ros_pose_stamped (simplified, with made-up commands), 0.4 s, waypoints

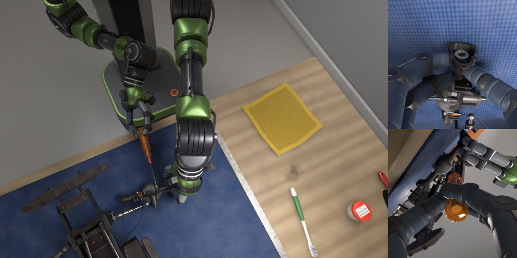R 580 -154 49, 98 -15 -10, 19 73 66, 1, tips 0 -11 144, 12 -2 142, -12 16 145. L 745 -137 28, -15 -28 -95, 98 -14 -12, 9, tips 0 21 144, 12 -8 144, -12 -3 145. Camera 847 -165 722, -30 21 -93, 44 90 6
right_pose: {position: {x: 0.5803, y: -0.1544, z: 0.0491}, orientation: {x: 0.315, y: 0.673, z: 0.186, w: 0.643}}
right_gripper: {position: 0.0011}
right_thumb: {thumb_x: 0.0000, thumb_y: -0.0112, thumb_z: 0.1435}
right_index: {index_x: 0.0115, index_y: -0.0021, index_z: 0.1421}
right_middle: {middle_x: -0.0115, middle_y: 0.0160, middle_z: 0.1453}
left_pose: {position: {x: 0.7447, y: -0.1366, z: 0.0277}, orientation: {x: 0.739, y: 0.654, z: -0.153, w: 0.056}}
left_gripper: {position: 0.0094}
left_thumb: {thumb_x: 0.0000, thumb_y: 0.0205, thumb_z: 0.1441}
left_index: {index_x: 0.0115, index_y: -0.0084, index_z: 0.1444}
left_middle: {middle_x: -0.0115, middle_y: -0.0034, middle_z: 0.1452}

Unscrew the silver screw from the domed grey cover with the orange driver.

right_pose: {position: {x: 0.5810, y: -0.1500, z: 0.0510}, orientation: {x: 0.629, y: 0.403, z: 0.500, w: 0.438}}
right_gripper: {position: 0.0000}
right_thumb: {thumb_x: 0.0000, thumb_y: 0.0195, thumb_z: 0.1237}
right_index: {index_x: 0.0115, index_y: -0.0031, index_z: 0.1421}
right_middle: {middle_x: -0.0115, middle_y: -0.0240, middle_z: 0.1183}
left_pose: {position: {x: 0.7445, y: -0.1366, z: 0.0267}, orientation: {x: 0.740, y: 0.653, z: -0.153, w: 0.055}}
left_gripper: {position: 0.0000}
left_thumb: {thumb_x: 0.0000, thumb_y: -0.0130, thumb_z: 0.1269}
left_index: {index_x: 0.0115, index_y: 0.0246, index_z: 0.1213}
left_middle: {middle_x: -0.0115, middle_y: 0.0167, middle_z: 0.1331}
